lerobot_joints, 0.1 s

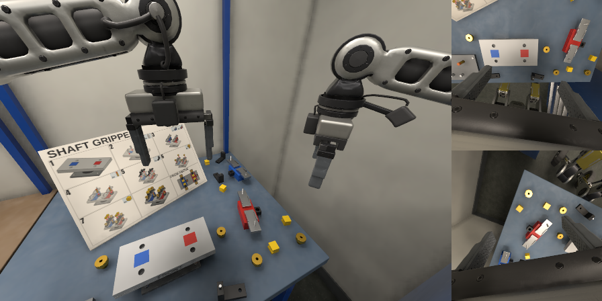R joints 122 62 -98 112 111 -103 1, 376 -269 261, 0 0 -100, -77 64 0, 110. L joints 116 18 -85 89 -65 102 -105, 403 31 305, 0 0 -100, 0 -100 0, 110. Torso joints 384. Base. Head -10 29. Camera 129 -16 463, 86 -15 -49, -17 -98 0
{"right_j1.pos": 121.8, "right_j2.pos": 61.6, "right_j3.pos": -98.3, "right_j4.pos": 111.6, "right_j5.pos": 111.4, "right_j6.pos": -102.8, "right_j7.pos": 0.8, "right_grip.pos": 100, "left_j1.pos": 115.6, "left_j2.pos": 18.2, "left_j3.pos": -85.4, "left_j4.pos": 88.9, "left_j5.pos": -65.4, "left_j6.pos": 102.3, "left_j7.pos": -105.4, "left_grip.pos": 100, "t1.pos": 384.0, "forward.pos": 0.0, "left.pos": 0.0, "turn_left.pos": 0.0, "pan.pos": -10.0, "tilt.pos": 29.4}

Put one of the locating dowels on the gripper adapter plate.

{"right_j1.pos": 121.8, "right_j2.pos": 61.7, "right_j3.pos": -98.3, "right_j4.pos": 111.6, "right_j5.pos": 111.3, "right_j6.pos": -102.8, "right_j7.pos": 0.8, "right_grip.pos": 100, "left_j1.pos": 115.6, "left_j2.pos": 18.0, "left_j3.pos": -85.4, "left_j4.pos": 88.9, "left_j5.pos": -65.4, "left_j6.pos": 102.3, "left_j7.pos": -105.4, "left_grip.pos": 100, "t1.pos": 384.0, "forward.pos": -0.1, "left.pos": 0.0, "turn_left.pos": 5.9, "pan.pos": -10.0, "tilt.pos": 29.4}
